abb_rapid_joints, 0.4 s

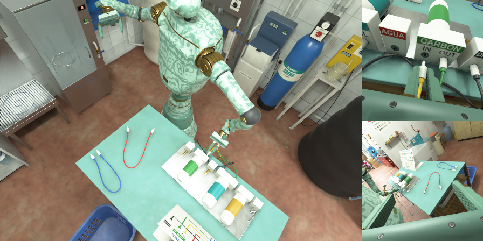R joints -9 57 36 126 -80 88 -51, 331 -286 435, 33 89 -31, 86 -41 -29, 110. L joints 0 83 -100 105 -43 -87 6, 130 508 38, 79 20 -57, 25 -97 0, 14. Torso joints 501. Base. Camera 636 741 1186, -36 -38 -85, -82 56 9
T_ROB_R: MoveAbsJ [-9.0,56.9,35.7,125.5,-80.0,87.6,-50.9], vmax, fine, tool0;
T_ROB_R: g_MoveTo 110.0;
T_ROB_L: MoveAbsJ [-0.5,82.6,-99.7,104.8,-42.7,-87.3,6.0], vmax, fine, tool0;
T_ROB_L: g_MoveTo 13.7;
Set_torso [501.0];
Set_base [0.0,0.0,0.0];

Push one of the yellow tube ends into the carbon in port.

T_ROB_L: g_MoveTo 0.0;
Set_base [0.1,0.0,0.0];
